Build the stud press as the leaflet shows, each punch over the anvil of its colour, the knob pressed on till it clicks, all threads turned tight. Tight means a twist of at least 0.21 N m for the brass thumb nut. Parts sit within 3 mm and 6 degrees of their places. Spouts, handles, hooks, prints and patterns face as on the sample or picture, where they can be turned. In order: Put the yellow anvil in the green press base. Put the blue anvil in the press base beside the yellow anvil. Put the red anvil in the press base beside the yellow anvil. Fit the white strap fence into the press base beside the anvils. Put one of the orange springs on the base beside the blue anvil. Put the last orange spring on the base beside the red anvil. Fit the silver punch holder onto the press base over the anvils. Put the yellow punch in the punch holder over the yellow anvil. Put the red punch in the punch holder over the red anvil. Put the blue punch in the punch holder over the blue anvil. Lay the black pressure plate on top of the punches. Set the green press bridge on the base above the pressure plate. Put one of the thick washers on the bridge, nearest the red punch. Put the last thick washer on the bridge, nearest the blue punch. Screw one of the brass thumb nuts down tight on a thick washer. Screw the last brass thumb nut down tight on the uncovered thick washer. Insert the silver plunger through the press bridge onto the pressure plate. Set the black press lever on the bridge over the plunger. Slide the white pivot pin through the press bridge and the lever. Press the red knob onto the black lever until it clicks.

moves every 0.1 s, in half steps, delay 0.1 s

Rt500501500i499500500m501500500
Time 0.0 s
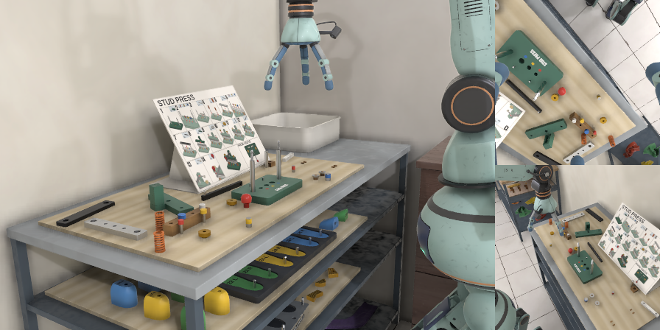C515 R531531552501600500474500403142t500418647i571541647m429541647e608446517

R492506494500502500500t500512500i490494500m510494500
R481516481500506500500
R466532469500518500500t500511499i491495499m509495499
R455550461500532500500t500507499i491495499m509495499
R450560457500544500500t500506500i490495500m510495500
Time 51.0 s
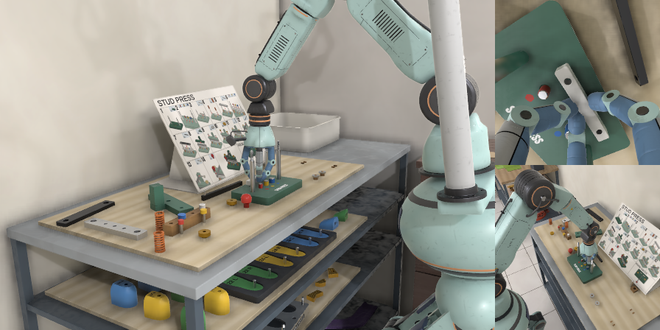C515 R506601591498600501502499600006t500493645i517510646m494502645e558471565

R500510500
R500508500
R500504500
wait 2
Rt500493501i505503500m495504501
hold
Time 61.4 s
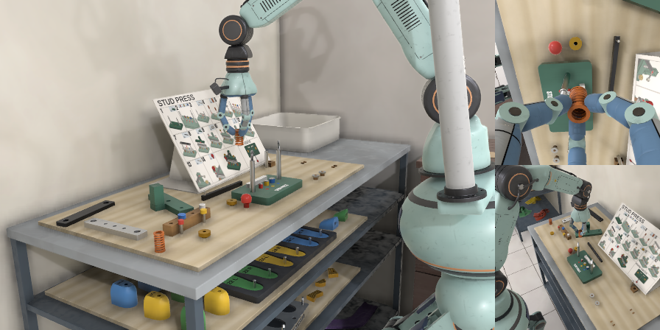C515 R499561578501600499456501590016t500485646i514508646m486507646e570458553

R567480575503480499500
R569486576502482501500
R569494576500484500500
R565510571501486498500
R556524562503490499500
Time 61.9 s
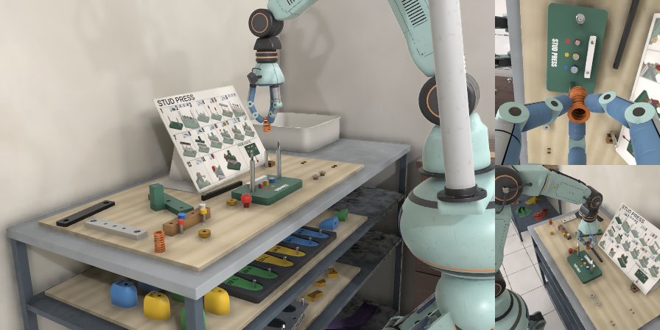C515 R515559596500600499443501582016t500485646i514508646m486507646e580454556

R535534541503494499500
R516534517
R505522507m521489487
hold
R500500500
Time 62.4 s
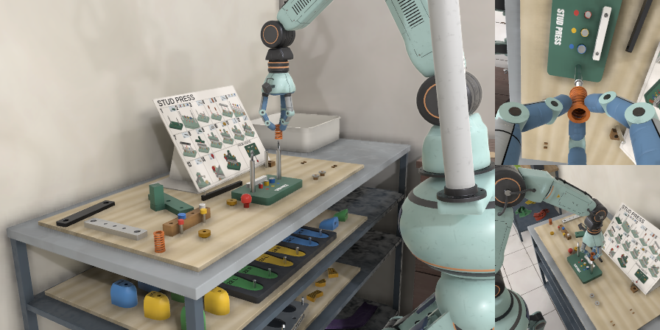C515 R521566602501600500441500581016t500485646i515508646m487508646e580455558

Rt500512494i484490490m518491489
Rt500510496i487492493m515493492
R499504497
R497506496503500499500
R498506499t500511495
hold
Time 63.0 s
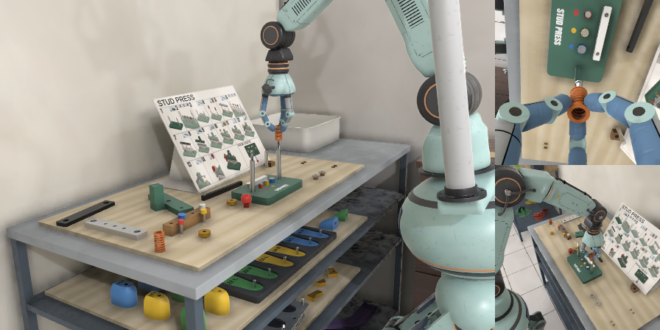C515 R520567602501600501441499581016t500484646i515508646m487508646e579455558

R500500500
hold
hold
R500508500498498499500
R499518502496498498500
R499526502496500498500
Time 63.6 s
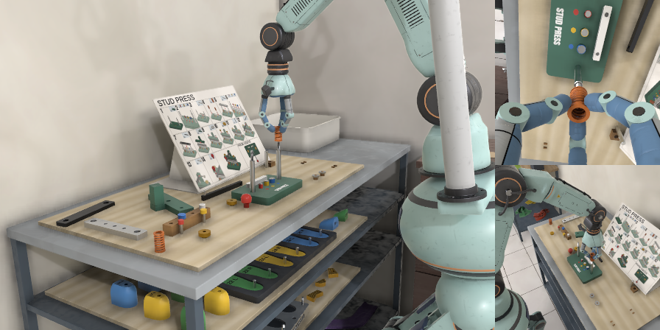C515 R520569602502600500440501580016t500484646i515508646m487508646e578456559

R500530500
R500524500
R500518500
R500518500
R500526500
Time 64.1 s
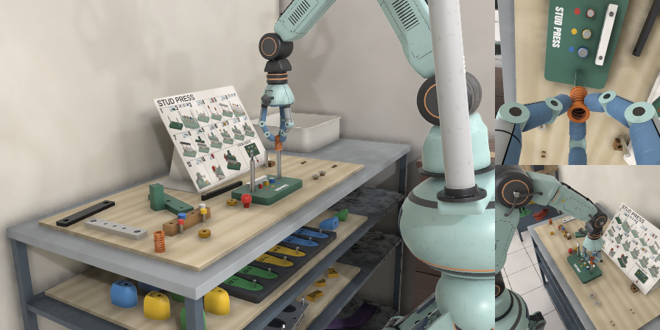C515 R520575602502600499440502580016t500484646i515508646m487508646e575458561

R500540500
R500550500
R500554500
R500556500
R500552500
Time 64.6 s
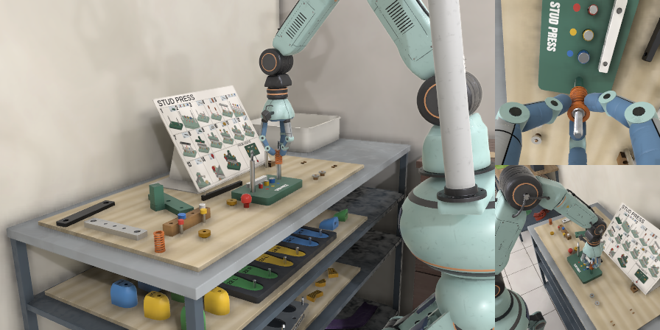C515 R520587602502600499440502580016t500484646i515508646m487508646e569463566

R500544500
R500530500
R500518500i486493493m514491492
R500508500
hold
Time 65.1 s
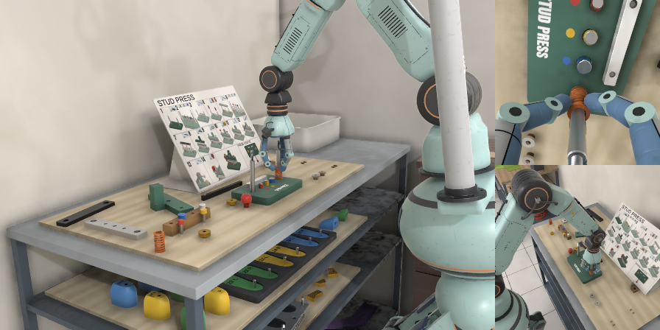C515 R520596602502600499440502580016t500484646i515508646m486507646e565467568

Rt500513493i484492491m517491490
Rt500514493i482491490m519490489
Rt500511495i486492493m515492492
Rt500504499i495497498m505497498
Rt500498500i501500500m499500500
Rt500497500i503502500m497502500
Rt500495500i504502500m496502500
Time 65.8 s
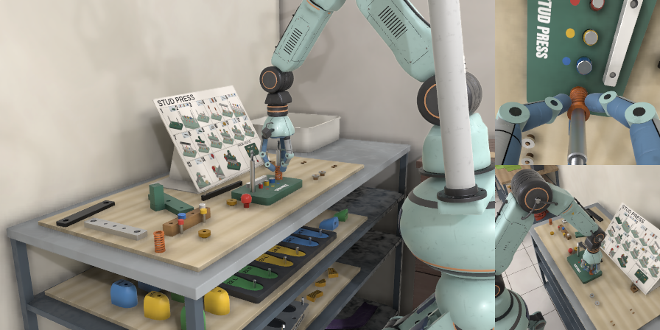C515 R520596602502600499440502580020t500482647i516509646m485508647e565467568

Rt500492500i507504500m493505500
Rt500494500i505503500
Ri502501500m497503500
Rm499501500
hold
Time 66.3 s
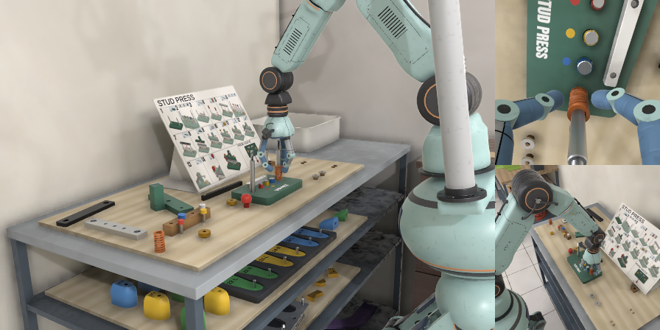C515 R520596602502600499440502580033t500475647i521512646m479513647e565467569

hold
R500478500
R500452500
R501430498
R501418498
R500412500
